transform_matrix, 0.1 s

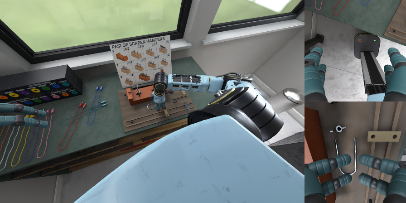R 354 -266 51, 2 2 -100, -95 31 -1, 10, tips 19 -13 109, 19 13 109, -19 13 109, -19 -14 109. L 361 199 379, 0 0 -100, 0 -100 0, 112, tips 19 66 131, 19 -66 131, -19 -66 131, -19 66 131. Base. Head -36 58. Camera 108 -40 630, 42 -31 -85, -59 -81 0
right matrix: -0.314 -0.949 0.017 0.354 -0.949 0.315 0.015 -0.266 -0.020 -0.011 -1.000 0.051; gripper: 0.010; thumb: 0.019 -0.013 0.109; index: 0.019 0.013 0.109; middle: -0.019 0.013 0.109; ring: -0.019 -0.014 0.109
left matrix: 1.000 0.001 -0.002 0.361 0.001 -1.000 0.000 0.199 -0.002 0.000 -1.000 0.379; gripper: 0.112; thumb: 0.019 0.066 0.131; index: 0.019 -0.066 0.131; middle: -0.019 -0.066 0.131; ring: -0.019 0.066 0.131
base: 0.000 0.000 0.000
head: -0.632 1.019

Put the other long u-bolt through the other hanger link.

right matrix: -0.278 -0.960 0.018 0.352 -0.960 0.278 -0.002 -0.266 -0.003 -0.018 -1.000 0.047; thumb: 0.019 -0.013 0.108; index: 0.019 0.014 0.109; ring: -0.019 -0.013 0.108
